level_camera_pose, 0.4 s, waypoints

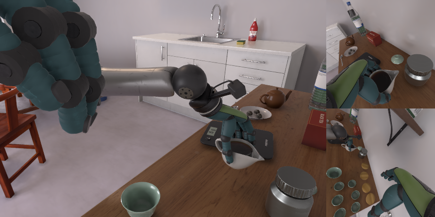R -106 47 115, 0 100 0, 99 0 11, 96, tips 15 -12 123, 21 106 124, 4 106 125, -13 107 122, -28 104 102. L 186 316 434, 20 94 -27, -80 0 -60, 67, tips 16 -7 125, 21 -88 125, 4 -89 125, -13 -84 122, -28 -84 109. Camera 408, 0 42 91, 100 0 0
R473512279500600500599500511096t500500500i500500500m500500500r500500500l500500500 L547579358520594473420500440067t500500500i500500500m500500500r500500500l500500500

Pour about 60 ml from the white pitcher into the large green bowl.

L547575359520594473420500441052t501470496i499517499m501511499r501504500
